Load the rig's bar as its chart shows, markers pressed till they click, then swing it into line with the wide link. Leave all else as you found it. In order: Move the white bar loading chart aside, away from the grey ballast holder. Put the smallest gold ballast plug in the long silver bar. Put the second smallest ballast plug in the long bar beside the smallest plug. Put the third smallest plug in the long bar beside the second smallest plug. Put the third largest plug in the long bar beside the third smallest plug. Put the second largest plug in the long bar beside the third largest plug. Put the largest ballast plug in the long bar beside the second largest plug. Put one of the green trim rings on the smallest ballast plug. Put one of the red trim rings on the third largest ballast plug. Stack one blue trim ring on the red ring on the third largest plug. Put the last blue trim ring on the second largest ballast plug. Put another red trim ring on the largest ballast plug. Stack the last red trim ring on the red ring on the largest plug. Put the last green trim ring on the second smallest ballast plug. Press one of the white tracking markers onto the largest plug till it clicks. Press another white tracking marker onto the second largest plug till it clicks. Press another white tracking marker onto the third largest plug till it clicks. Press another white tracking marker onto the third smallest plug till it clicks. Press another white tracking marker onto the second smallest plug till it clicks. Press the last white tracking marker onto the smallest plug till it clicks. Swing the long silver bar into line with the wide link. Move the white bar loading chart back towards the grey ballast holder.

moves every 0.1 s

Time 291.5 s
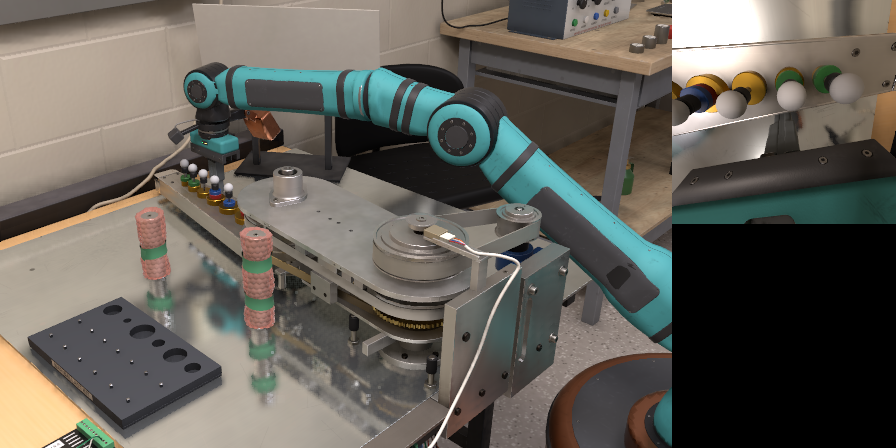C526 R431677638500600499428501569000

R501497500
hold
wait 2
R502496500
R502491500
R502476500
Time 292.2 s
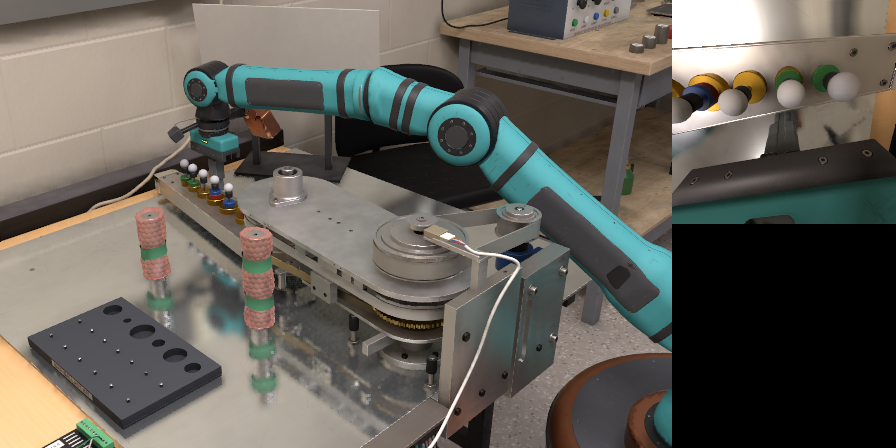C526 R431675638500600499428501569000

R502461500500499500540
R504451501501494499540
R508449502502487497540
R513452502503481496540
R518456503503477495520
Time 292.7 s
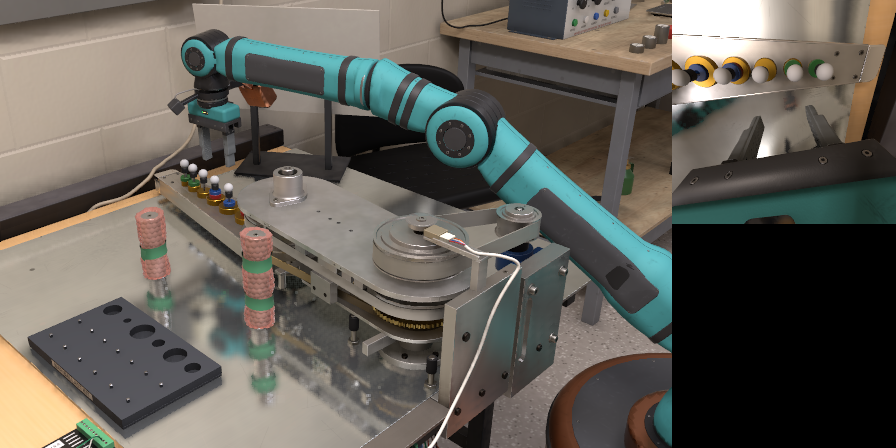C526 R433658639503600502419501559060

R522458504504476495500
R523459505504475495500
R524459505505474495500
R524459505505474495500
R523460505505474496500
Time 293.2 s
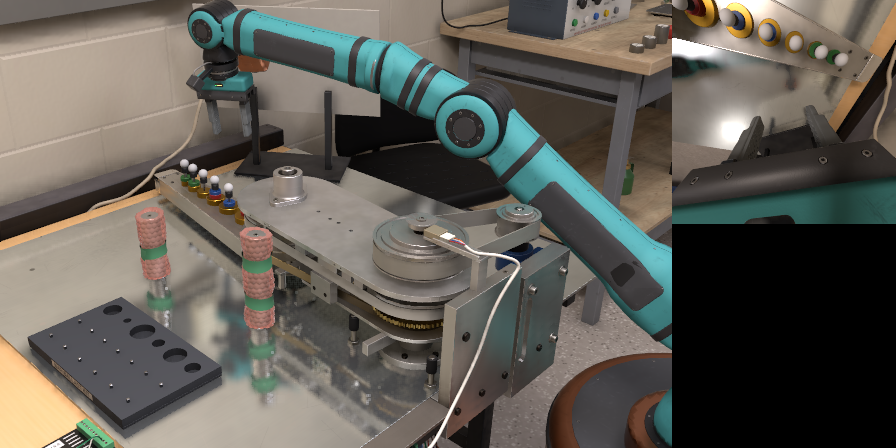C526 R441643641508599510404505528060

R523460505505475496500
R523460505506475496500
R523460506506474497500
R522458505507474498500
R522459506506474498500
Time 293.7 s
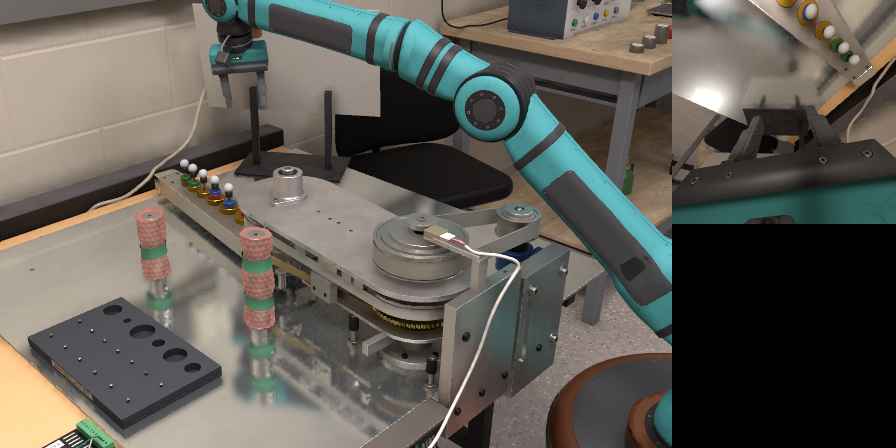C526 R449629643507598519400508497060

R522459506507474498500
R521459506507474499500
R521460507507474500500
R521459508507474500500
R521460510507474500500
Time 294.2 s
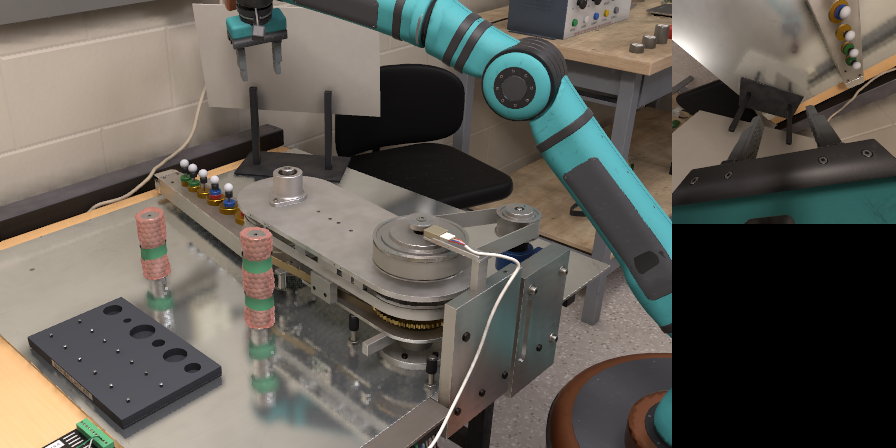C526 R457613646499595530409512461060

R520460512507474501500
R520461514507474501500
R519461516506474502500
R519463519506474502500
R518464522506474503500
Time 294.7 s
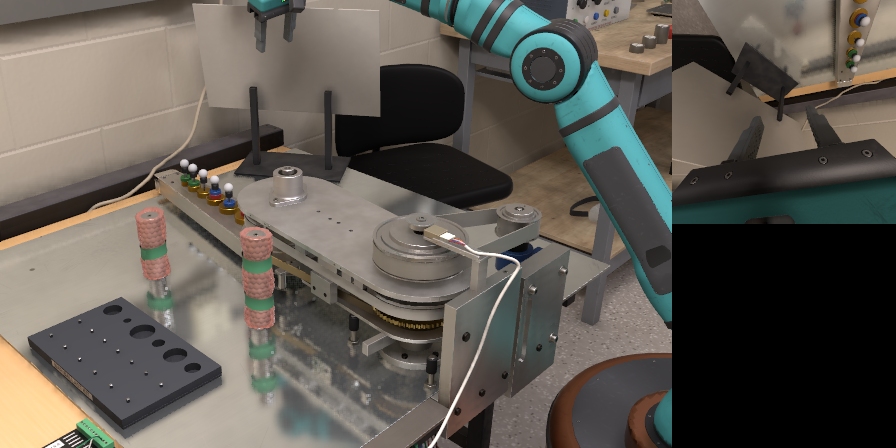C526 R464599652487593535428515433060

R517466524506474504500
R516468527506474504500
R514471530506473504500
R512474533506473504500
R511477535505473505500
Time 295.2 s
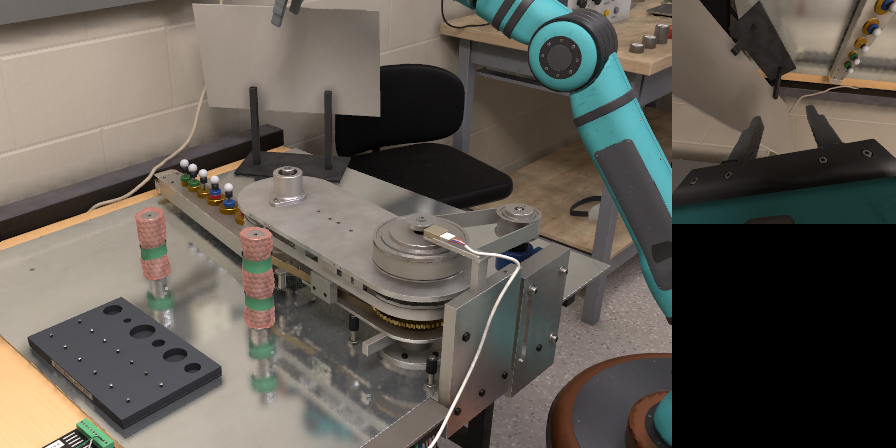C526 R468588663469589534455518412060

R510480537505474505500
R508484539504475506500
R506488540504477505500
R505491538502484504500
R503494533
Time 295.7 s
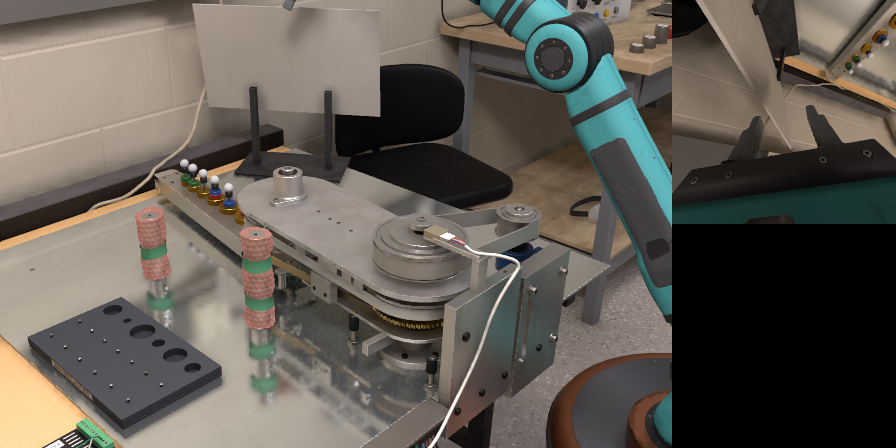C526 R470583678455585527482521404060

R503496523
R502498514
R503498507
hold
hold
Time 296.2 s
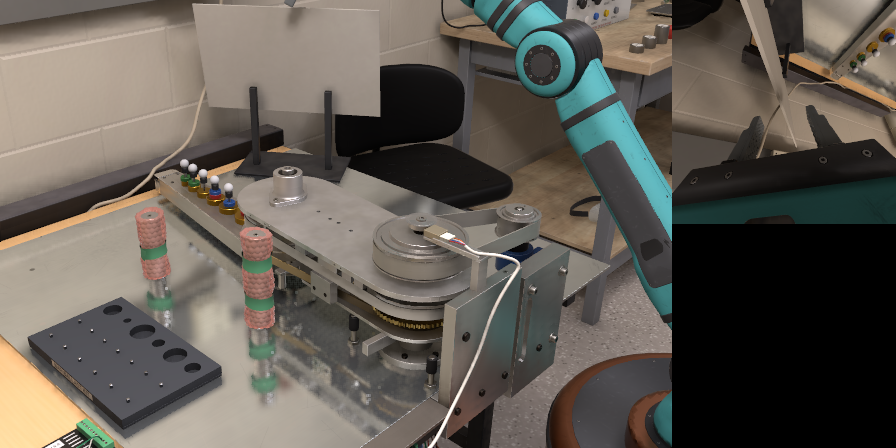C526 R471582683454585526483521404060

hold
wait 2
R501501501
R499505502
R494515505
R489524508501501500500
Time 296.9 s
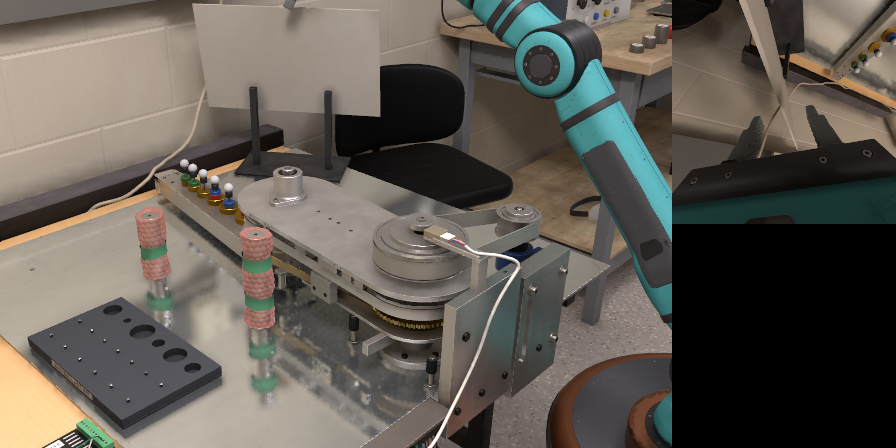C526 R470585684454585526483521404060

R487527510
R488525509
R491519507
R494514505
R497508503
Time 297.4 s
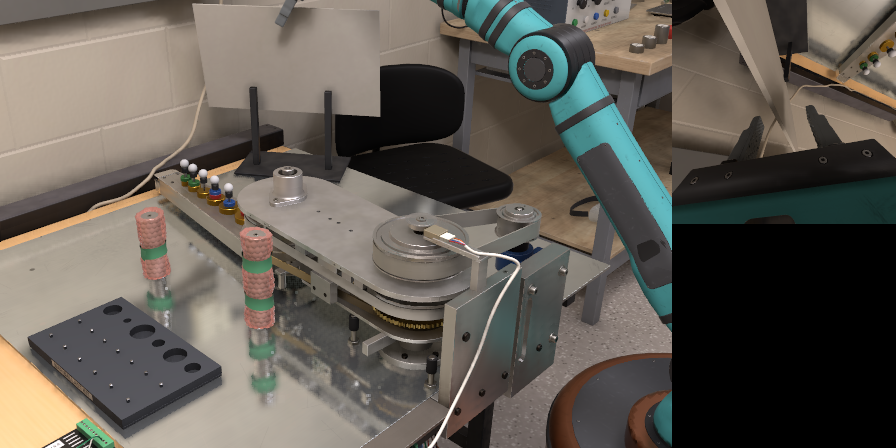C526 R465594687454585527483522404060

R499504502
hold
hold
R501499500499500500460
R501498500500500500460
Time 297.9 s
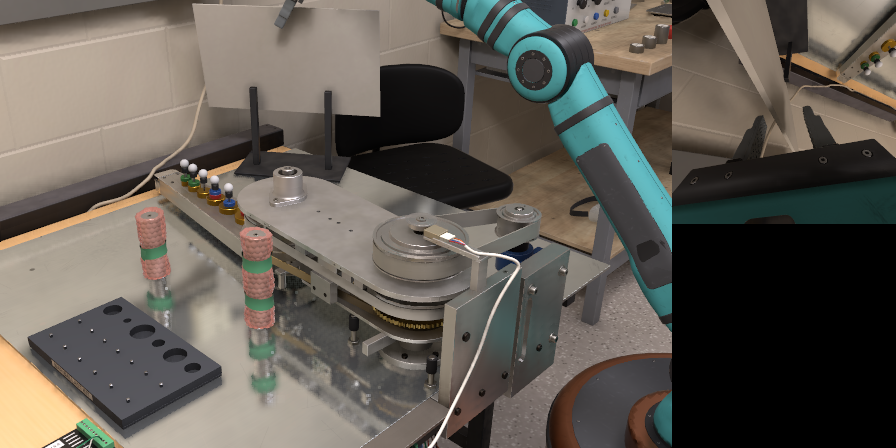C526 R464595687454585527483521404041

R502498500500500500460
R502498499500500500470
R502498499
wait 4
R502497500
R502495500
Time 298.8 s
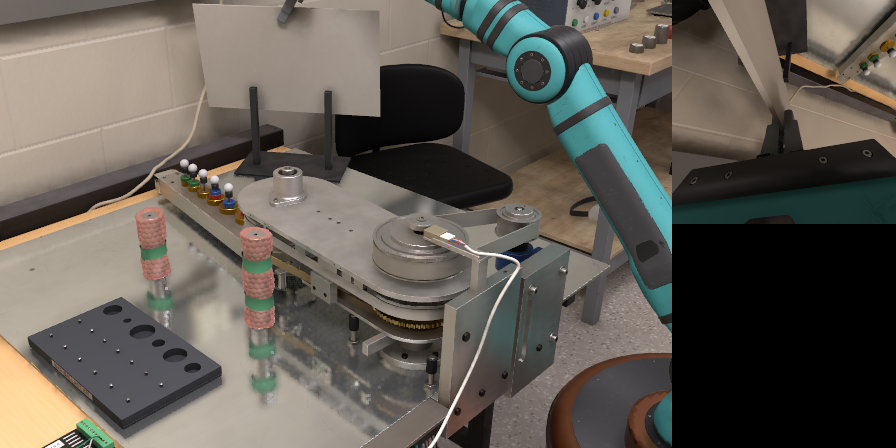C526 R464595687454585527483521404004

R502492499
R502486498
R502481495501502501500
R501480485501506501500
R499484476503512502500
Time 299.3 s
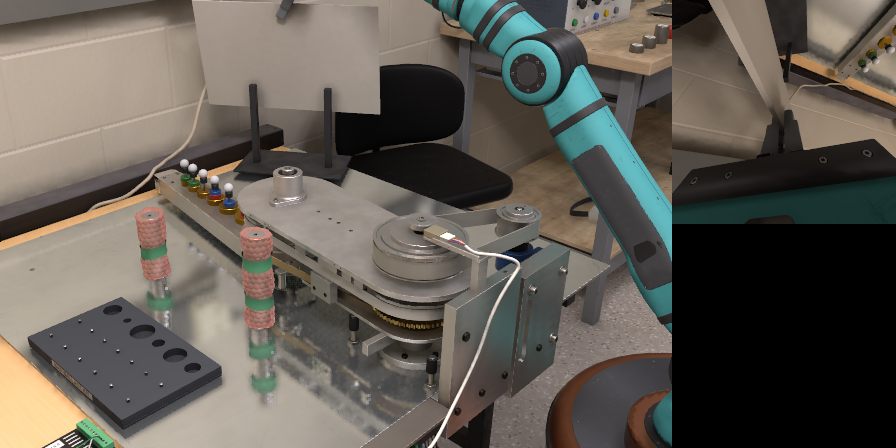C526 R464592686455585528479520404004

R499488464502517501500
R500491457500519499500
R498491457500520500500
R496491458502520501500
R499489456502520501500
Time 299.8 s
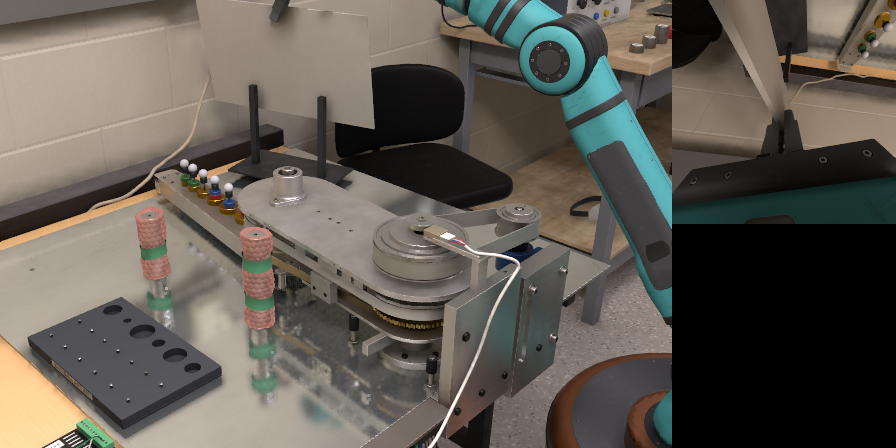C526 R462591672463584539456521413004

R500491454500520499500
R498495456500520499500
R497495457502520501500
R498494456502520501500
R500493455501520500500
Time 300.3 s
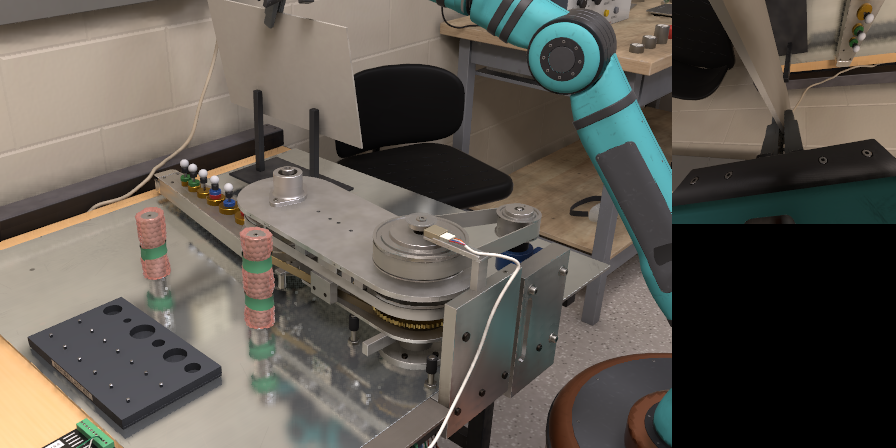C526 R462590655475584548433520429004

R500497459500518499500
R498501466501515500500
R500505475501510500500
R503507485
R502509493
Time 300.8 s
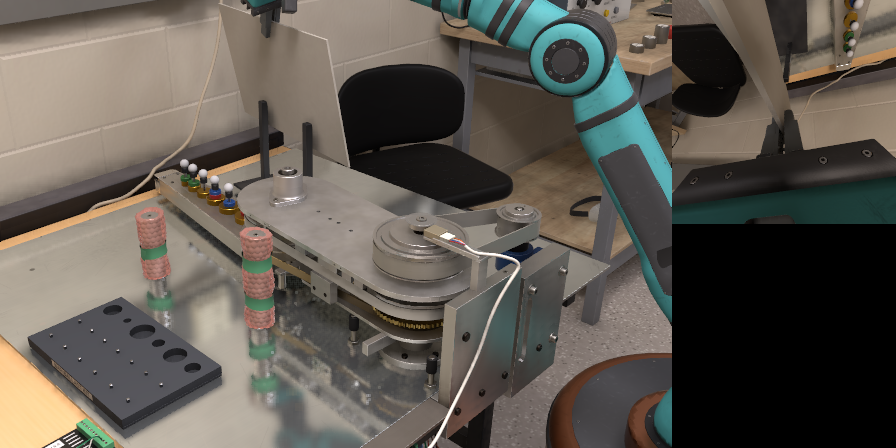C526 R461593643486586550420520443004

R501507499
hold
R503499499
hold
hold
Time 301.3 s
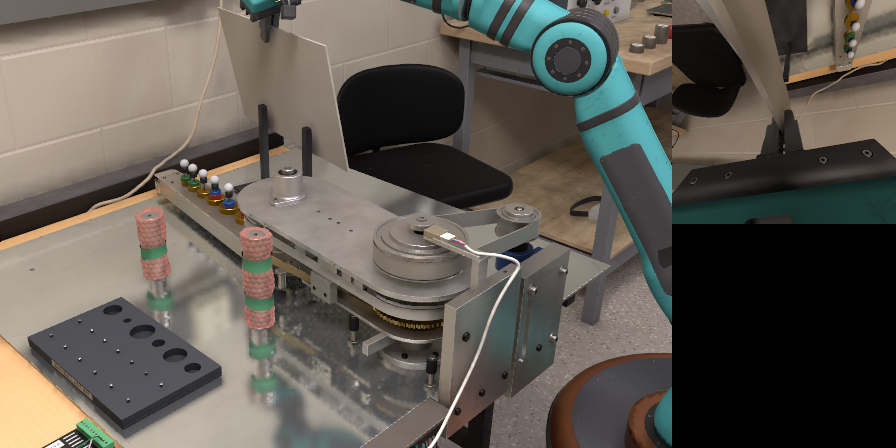C526 R461594642485585551420520444004

hold
R502495499500500500500
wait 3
R502498500500500500540
R502498500500500500540
R502498500500500500540
R501500500500500500535
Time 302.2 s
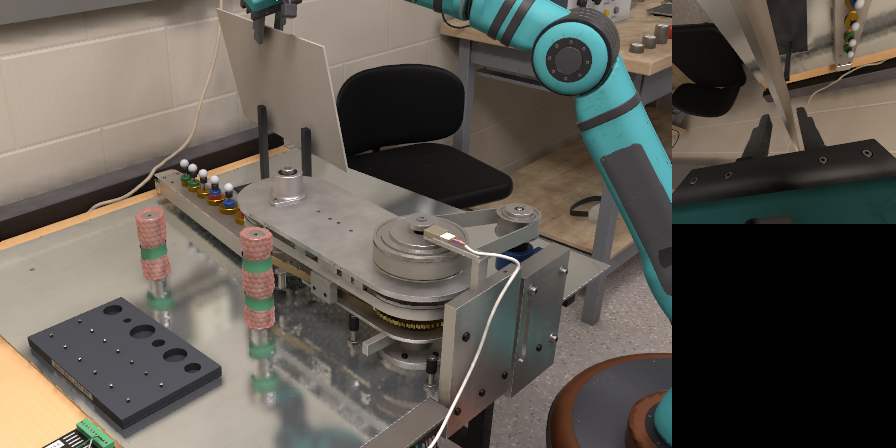C526 R461594642485585551420520444044

hold
hold
hold
hold
R503498498501500499500
R505488493
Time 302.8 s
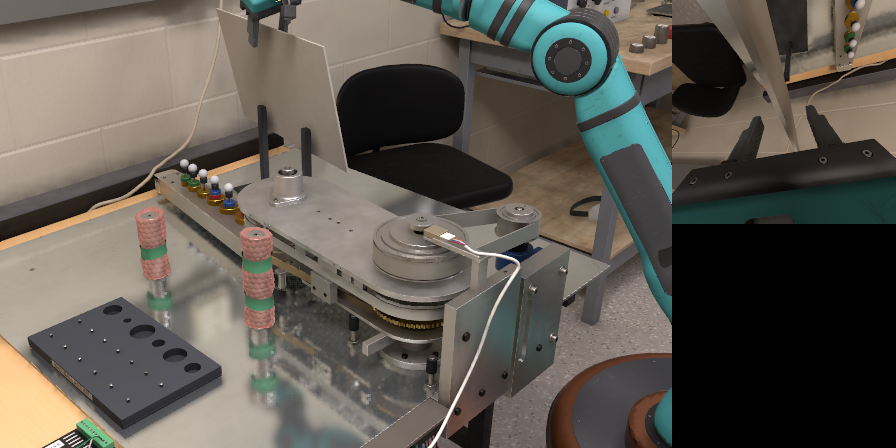C526 R461594642485585551420520444060

R506476485
R510464476498501499500
R513459469494501499500
R520465464489502498500
R527476461484503497500
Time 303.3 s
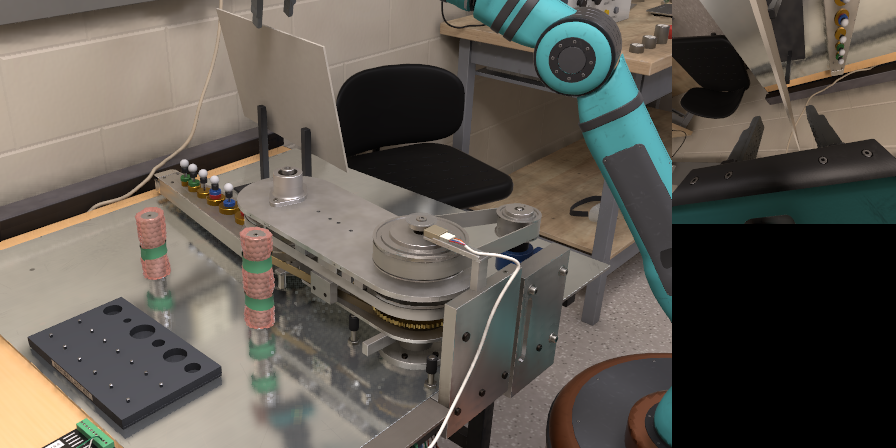C526 R464583634487587548420519444060

R534486459480503496500
R537492458478503495500
R538494458477502495500
R539495457477502494500
R538495458477502495500
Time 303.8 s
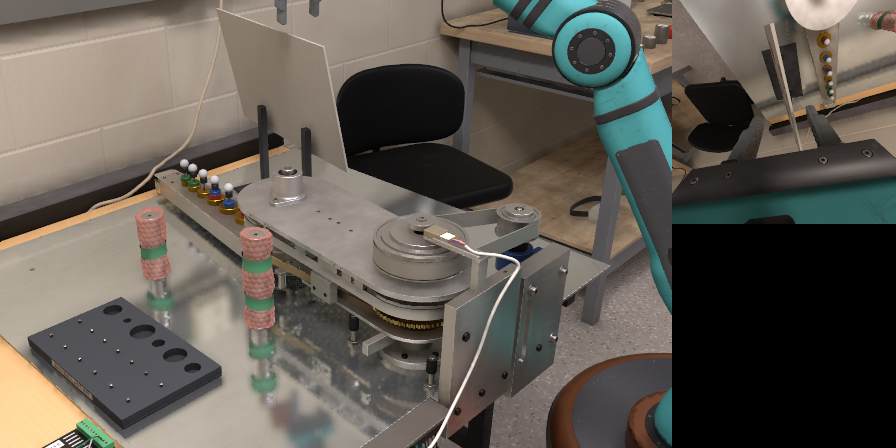C526 R478580618494597523419509443060

R537495459478501495500
R532495465482501496500
R526496472488500497500
R518497481493500498500
R512497488
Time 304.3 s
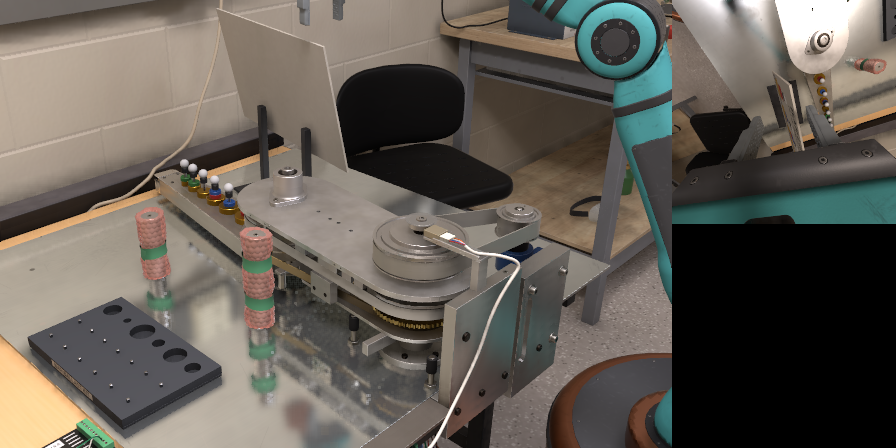C526 R489578605500600501418501442060

hold
hold
hold
hold
R504499499
R508499497500500500510
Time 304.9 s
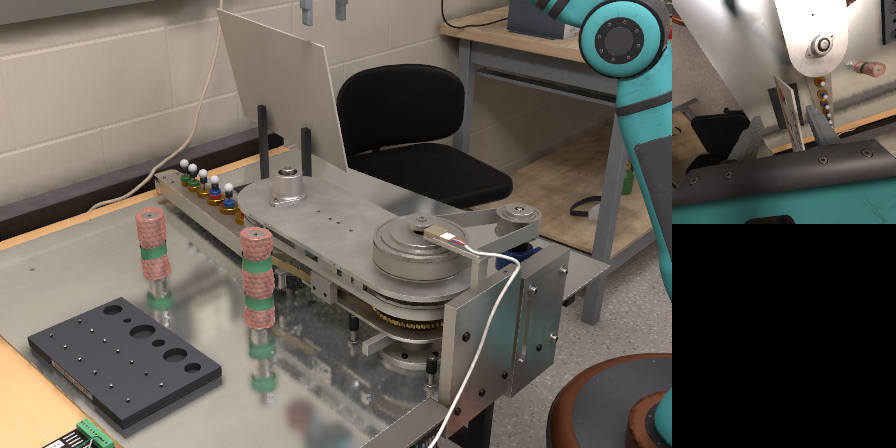C526 R491578604501600501418501442060

R518499492
R529498487500500500521
R541498481
R549498477500500501512
R554498474
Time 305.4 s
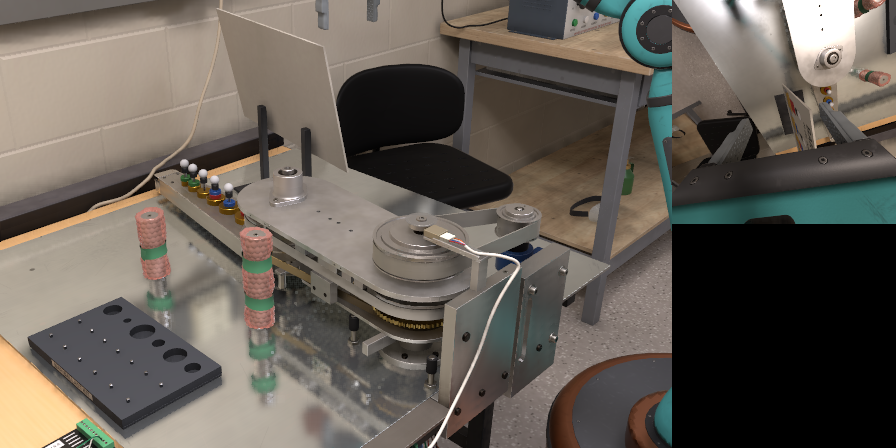C526 R503578598500600500418501442094

R556498474500500500511
R555498474
R552499475500500500504
R544499479
R535499484
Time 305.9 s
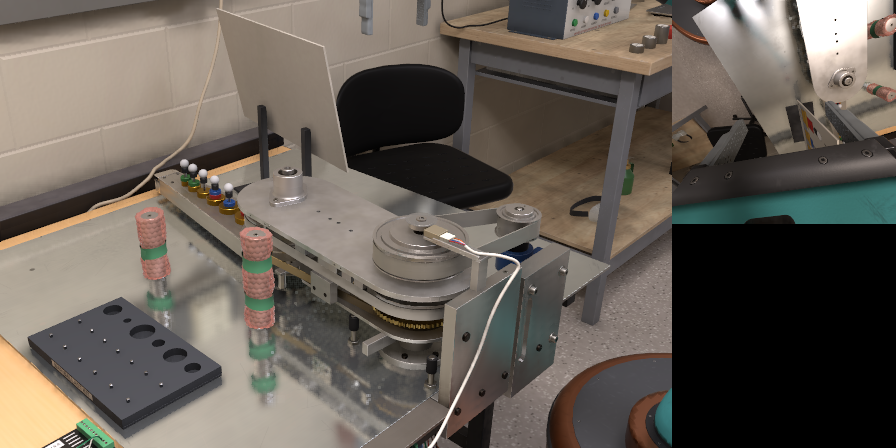C526 R523578589500600501418500442109

R523499490
R513499494
hold
hold
hold
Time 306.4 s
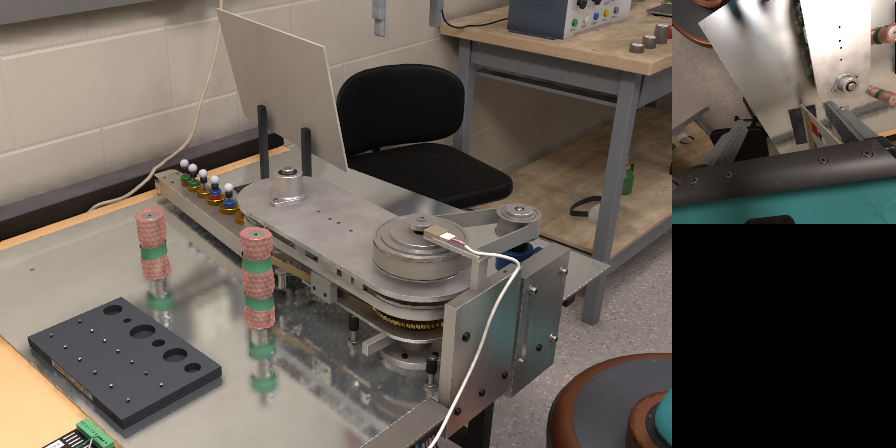C526 R526578587500600500418501442109

hold
hold
hold
hold
hold
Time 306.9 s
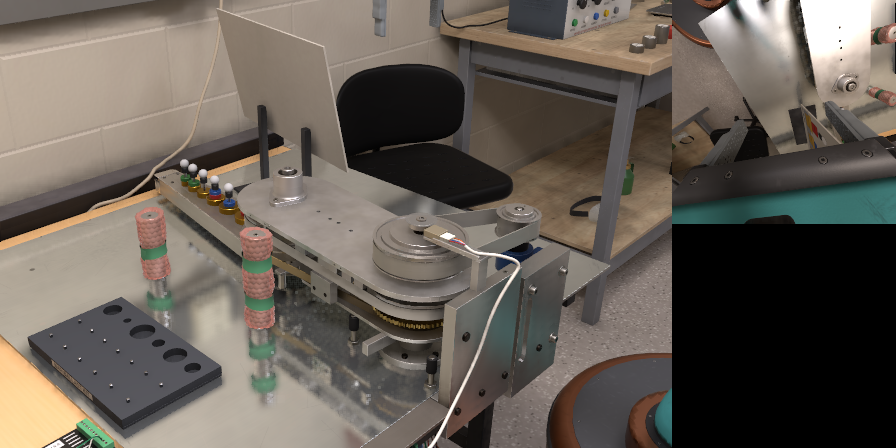C526 R527578587500600500418501442109

hold
hold
hold
hold
hold
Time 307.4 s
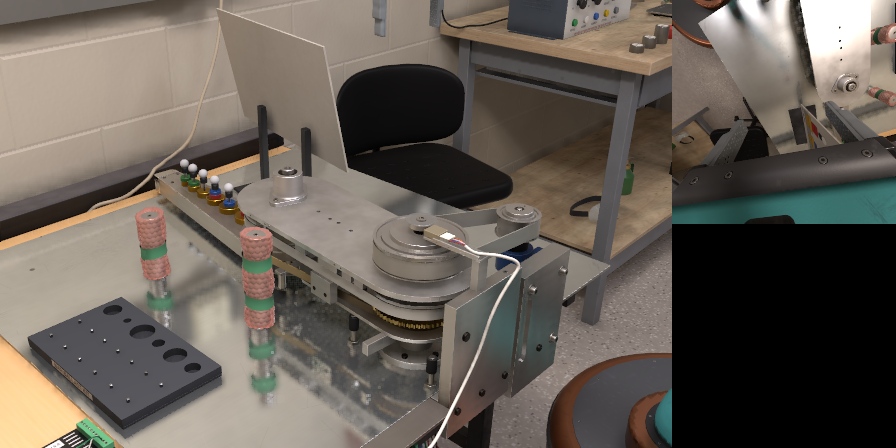C526 R527578587500600500418501442109

done
